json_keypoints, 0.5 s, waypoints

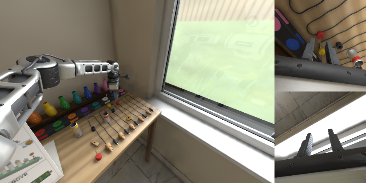R 401 -362 961, 0 0 -100, 68 73 0, 40. L 564 311 848, 0 0 -100, -94 -35 0, 28. Base. Camera 124 27 1247, 78 25 -58, 30 -95 0
{"right": {"points": [401.5, -362.4, 1080.6, 381.1, -384.1, 960.6, 421.8, -340.1, 960.6]}, "left": {"points": [563.8, 311.1, 967.7, 541.2, 302.9, 847.8, 585.9, 319.4, 847.7]}, "base": [0.0, 0.0, 0.000]}

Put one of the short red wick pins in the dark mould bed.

{"right": {"points": [401.0, -362.1, 1080.5, 381.2, -384.3, 960.5, 421.8, -340.1, 960.6]}, "left": {"points": [563.8, 310.8, 961.1, 554.3, 307.3, 841.2, 573.0, 314.3, 841.1]}, "base": [-0.1, 0.0, 0.000]}
